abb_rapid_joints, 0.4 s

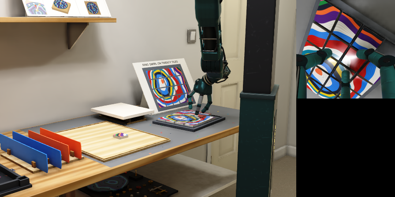R joints 88 24 59 55 -70 96, 215 -465 54, 24 -7 -97, -92 30 -25, 54, tips 0 -39 153, 29 17 153, -29 17 154. Torso joints 788. Base. Camera -233 1374 479, 35 -92 -19, -93 -36 0
MoveAbsJ [88.1,24.1,59.1,54.9,-70.2,96.1], vmax, fine, tool0;
g_MoveTo 54.1;
Set_thumb [0.0,-39.0,152.6];
Set_index [28.9,16.7,153.3];
Set_middle [-29.1,16.8,153.7];
Set_torso [787.8];
Set_base [0.0,0.0,0.0];

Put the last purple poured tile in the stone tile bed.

MoveAbsJ [82.4,17.7,77.0,55.6,-87.3,98.4], vmax, fine, tool0;
g_MoveTo 57.4;
Set_thumb [0.0,-37.0,152.6];
Set_index [31.9,18.7,152.3];
Set_middle [-32.8,18.4,152.9];
